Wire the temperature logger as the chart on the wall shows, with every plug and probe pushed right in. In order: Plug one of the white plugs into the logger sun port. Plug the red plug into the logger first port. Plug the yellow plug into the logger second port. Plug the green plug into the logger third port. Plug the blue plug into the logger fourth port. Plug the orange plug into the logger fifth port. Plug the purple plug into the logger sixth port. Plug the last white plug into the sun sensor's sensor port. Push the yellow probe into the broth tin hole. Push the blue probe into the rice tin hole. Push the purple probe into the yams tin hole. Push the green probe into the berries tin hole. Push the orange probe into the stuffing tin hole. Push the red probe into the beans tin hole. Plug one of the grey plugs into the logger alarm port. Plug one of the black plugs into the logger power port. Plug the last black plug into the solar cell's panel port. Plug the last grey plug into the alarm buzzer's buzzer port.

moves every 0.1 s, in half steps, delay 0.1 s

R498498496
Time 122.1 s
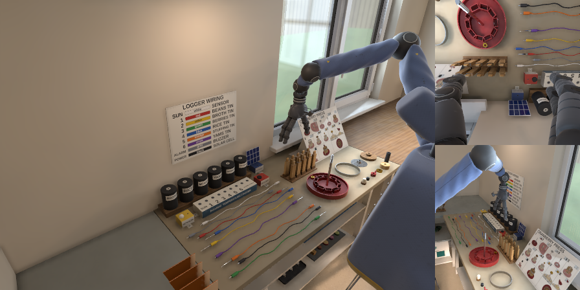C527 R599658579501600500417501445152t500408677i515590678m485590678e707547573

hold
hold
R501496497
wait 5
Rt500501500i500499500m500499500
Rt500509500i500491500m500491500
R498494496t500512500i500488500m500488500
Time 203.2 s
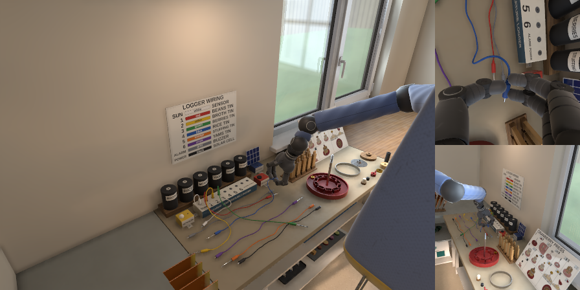C527 R562705545458587528469458585001t500486659i515510659m485511660e704598529

R414490476501526561500e535580458
R416490477501524561500e520584459
R416494477500522563500e502594457
R415496479497520563500e484604453
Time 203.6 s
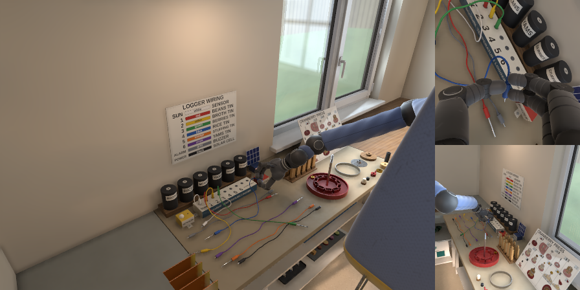C527 R542703541433564538506454588001t500486659i515510659m485511660e706615522

R411496481496518565500e464612448
R405500487495516567500e442616442
R403510495491512565500e424616440
R414518504488510558500e418604442
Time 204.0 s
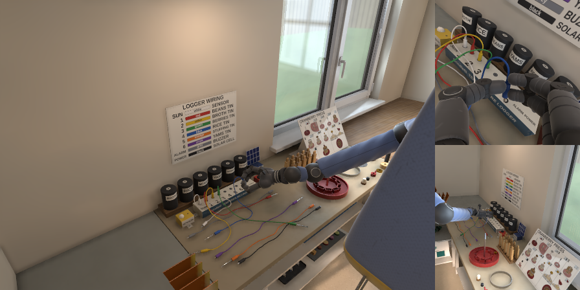C527 R521702538416532544535470589001t500486659i515510659m485511660e694638511

R429522513485508549500e424586445
R448522517488506535500e437560457
R463520515
R476510509
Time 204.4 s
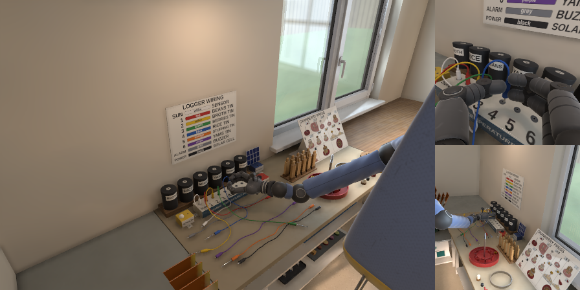C527 R507706542412511546545491589001t500486659i515510659m485511660e681650503

R489502503501500503500
hold
hold
R499498497
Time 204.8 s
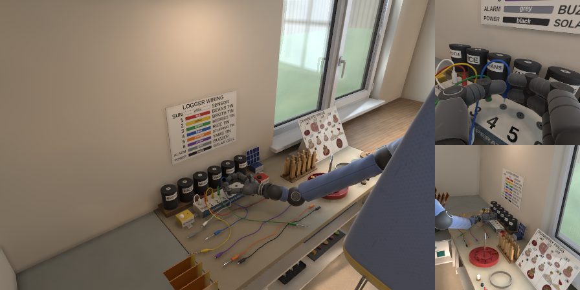C527 R505707543412509546545491589001t500486659i515510659m485511660e679651503

hold
hold
hold
R496508500504502500500
R493518500508502502500
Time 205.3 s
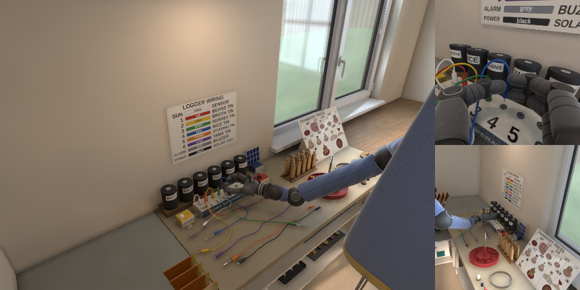C527 R504708543412508547546490588001t500486659i515510659m485511660e678652502

R491520499
R495516501
R495512501
R496510500
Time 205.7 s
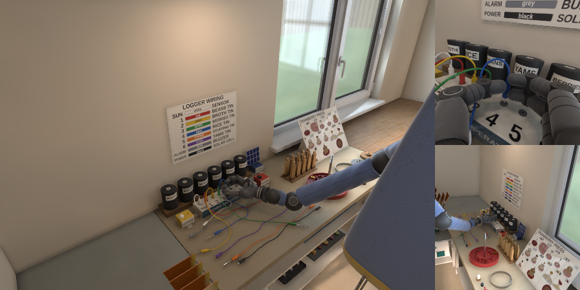C527 R503713544412507547546489588001t500486659i515510659m485511660e675655500

R498506499e490500501
R501506498
R502508497
R503512495
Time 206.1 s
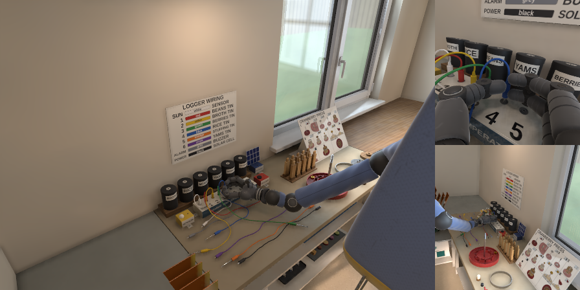C527 R503714544412506547546489588001t500486659i515510659m485511661e674655499

R503514495t500518487i500486492m500483490
R506516494
R506514494
R508514495
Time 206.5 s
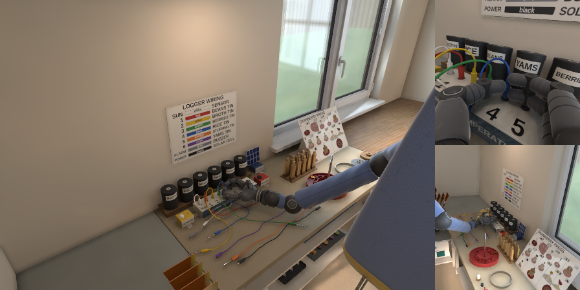C527 R503716544412506547546489588001t500486659i515510659m485511661e673656498

R508514495
R506514494
R504516493
hold
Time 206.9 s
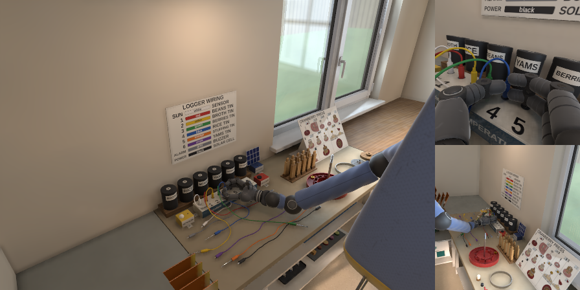C527 R503716544412506547546489588001t500486659i515510659m485511661e673656498

R503512495
R503508495
hold
hold
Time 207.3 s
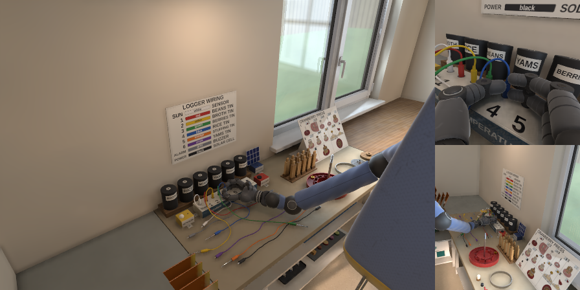C527 R503717544412506547546489588001t500486659i515510659m485511661e673657498

hold
R502504497t500517488i500488493m500485491
R499500497t500507494i500497497m500495495
R502498497t500495500i500508500m500506498
R503498495t500491499i500512501m500511499
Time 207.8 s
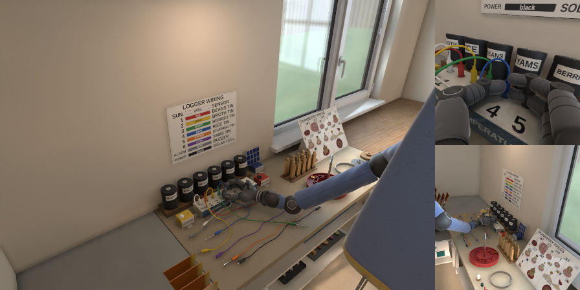C527 R503717544412506547546489588004t500485659i515511659m485512660e673656498

R511496490t500490500i500512501m500511500
R520494486i500507501m500507501e515496502
R534492478t500498500i500502500e528494503
R547490472501500498500e545492503
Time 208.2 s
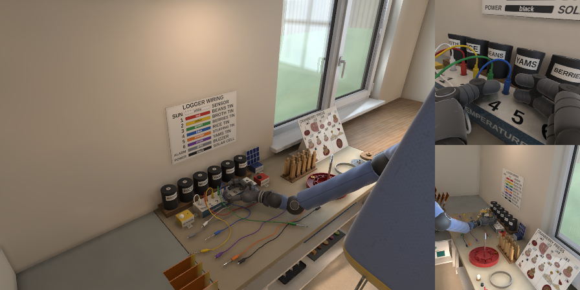C527 R507716541412507547546489588023t500476659i515522660m485522660e678655498

R567484466505500487500e572474515
R586474465511498474500e593450532
R594466468510496460500e603424546
R595462473508494451500e602406552
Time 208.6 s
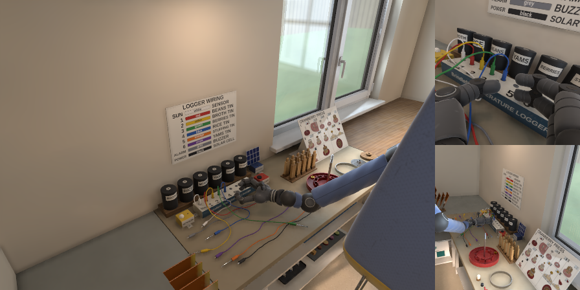C527 R525712534414520547543476587023t500477658i515522660m485522660e697646504

R593456481506490448500e594390554
R593456486504488444500e586382552
R596462488502486443500e574382547
R599470487501484444500e564386541
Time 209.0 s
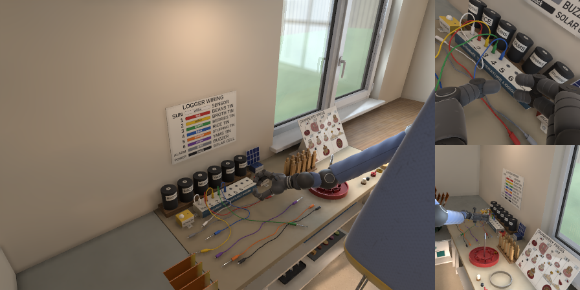C527 R547705531425551543523459588022t500477658i515522660m485522660e715623514

R599478490500482446500e549394534
R598486492498482445500e533404531
R597494493495480446500e515414530
R596496492494478448500e499424529
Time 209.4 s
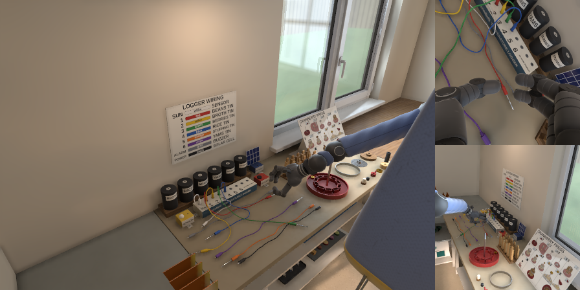C527 R569703529444575535495455589022t500477658i515522660m485522660e724603520

R598498492493476446500e486432531
R598500492491476445500e476440532
R600502493488476446500
R600508493486474445500
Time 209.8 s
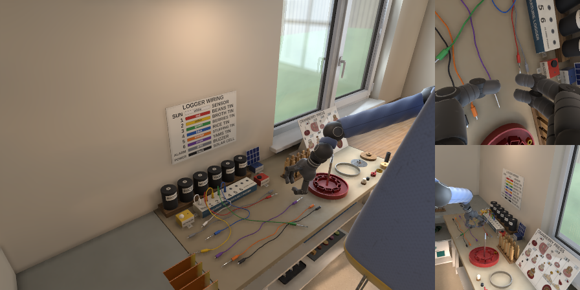C527 R591704527469592522464467587022t500477658i515522660m485522660e722591525

R596524492485474447500
R587540494483474450500
R571550494484474457500e445500521
R550550495487474467500e448506517
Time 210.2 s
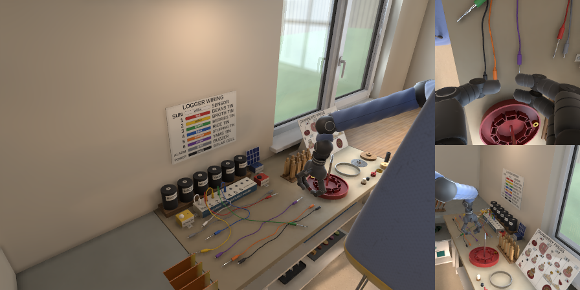C527 R611712525497600509440492579022t500477658i515522660m485522660e714589529

R533540496492482479500
R524530496
R514516497
R507504497
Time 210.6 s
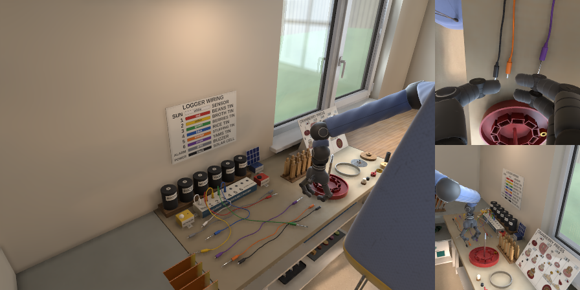C527 R617720525506600505433500574022t500477658i515522660m485522660e711591529

hold
hold
R485512493496500495500
R477526488492498490500
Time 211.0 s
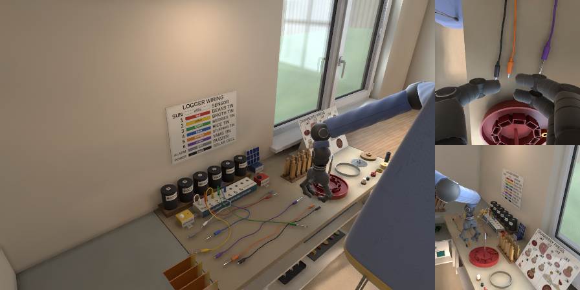C527 R616721525507600504433502574022t500477658i515522660m485522660e708592530

R472532485488498488500e429508518
R475530487488498488500e428494519
R481530493e449502511
R490530494e477516500
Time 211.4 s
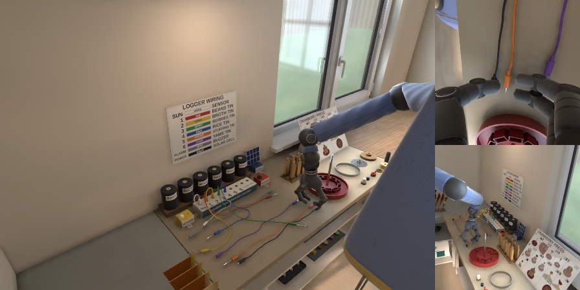C527 R612729523515599497433512573022t500477658i515522660m485522660e694593533

R497524493e492514498
R499516497e497510498
R499508497
Ri500500501
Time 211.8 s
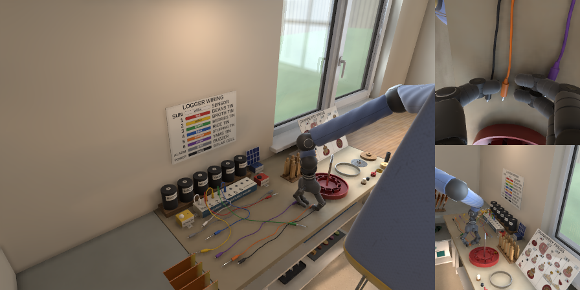C527 R611733522514599497433512573022t500477658i515521659m485522660e693595533

Rt500505500i500497501m500496500
Rt500506500i500497501m500495500
Rt500505500i500497501m500495500
Rt500503500i500497501m500495500
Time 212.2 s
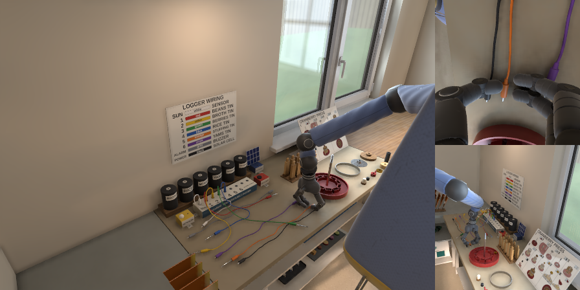C527 R611733522514599497433512573013t500482658i515518659m485518660e693595533

R502498497t500502500i500497501m500495500
Rt500503500i500497501m500495500
Rt500503500i500497501m500495500
Rt500504500i500496501m500495500
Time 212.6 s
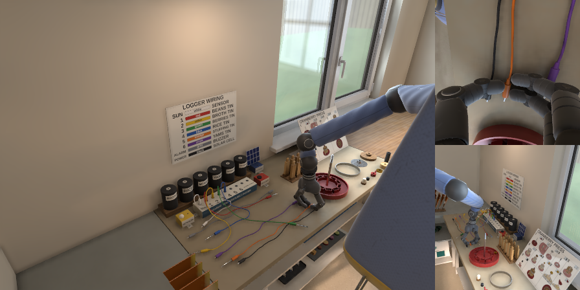C527 R611733522514599497433512573006t500485659i515514659m485512660e693595533

Rt500499500i500496501m500500499
Rt500498500i500496501m500501500
Ri500495500
Ri500495500
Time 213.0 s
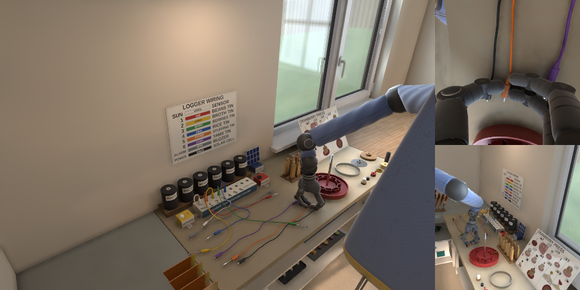C527 R611733522514599497433512573005t500483659i515510660m485512660e693595533

Ri500495500
Ri500495500
Rt500503499i500500499m500498499
Rt500505498i500499499m500497499
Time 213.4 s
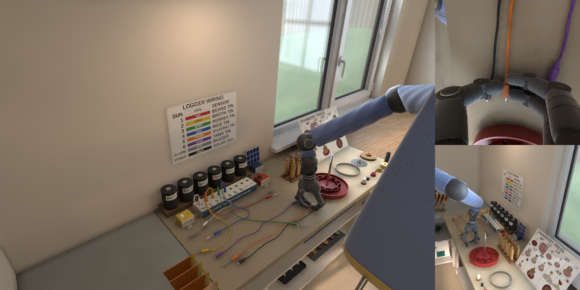C527 R611733522514599497433512573004t500483659i515507660m485513660e693595533

hold
hold
hold
hold
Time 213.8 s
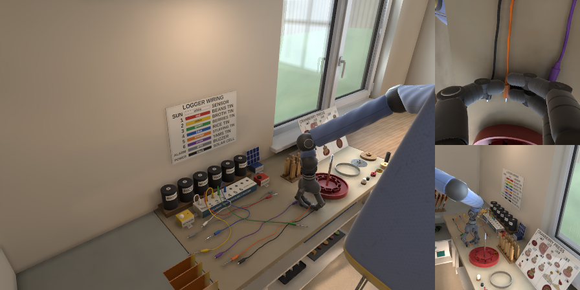C527 R611733522514599497433512573003t500484659i515508660m485512660e693595533

R499500497
hold
hold
hold
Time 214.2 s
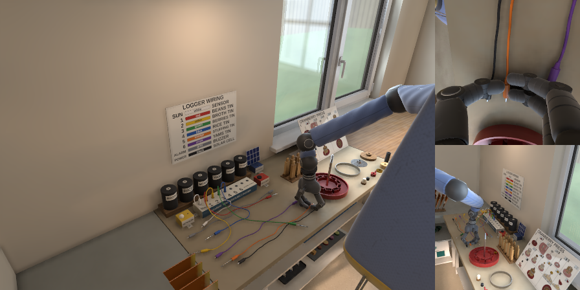C527 R611733522514599497433512573003t500484659i515508660m485512660e693595533

hold
R499498497
hold
R498498499
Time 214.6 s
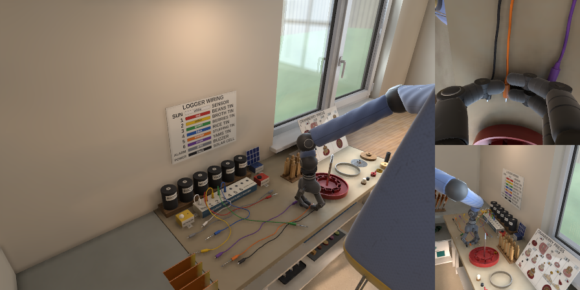C527 R611733522514599497433512573003t500484659i515508660m485512660e693595533

R497496498
R495486497
R491474495m500497499
R485458491
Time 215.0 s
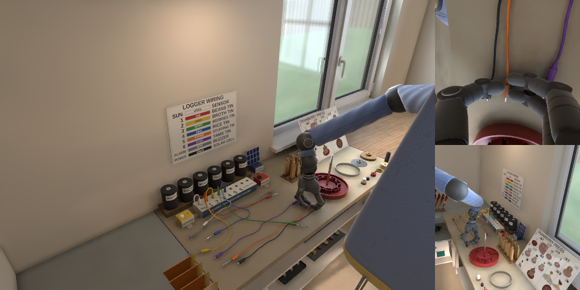C527 R610730522514599497433512573003t500484659i515508660m485512660e692594533

R477442488502502501500t500505498i500497498m500496498e483460513
R467426489505510508500e495438516
R456416492510520518500i500496498m500495498e521446508
R443424498514524527500t500506497i500495498e544478496
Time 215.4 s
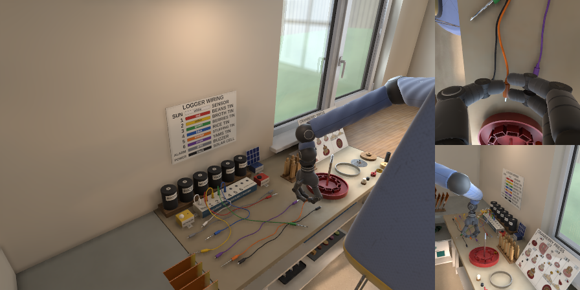C527 R603716521507600501438504578003t500485659i515508660m485512660e693584536

R431440505516522535500t500507496i500495497m500494497e559506487
R419462514518524544500i500494497
R412478522518526548500
R408486524514532550500t500508495i500493496m500493496
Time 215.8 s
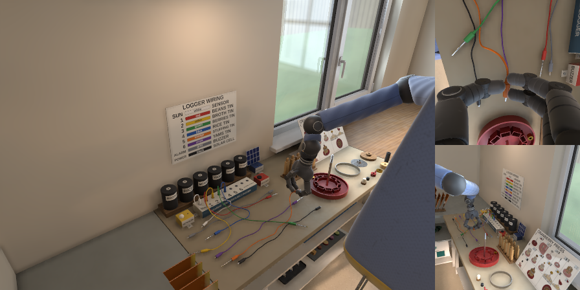C527 R585707524480597514456478587003t500485659i515508660m485512661e703587533

R408488524511538556500e561548469
R409490527507538558500e560554466
R412490526506534560500t500510495i500492496m500492496e553564462
R414490527503530560500e541572459
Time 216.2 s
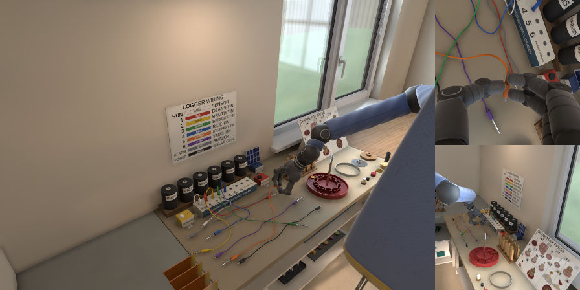C527 R564705530450582528493464593002t500485659i515508660m485512661e711598527

R416492527502528559500t500511494i500492495m500491495e526578460
R414494527502524562500e507584462
R411496528502520562500t500512493i500490494m500490494
R411496528501518564500
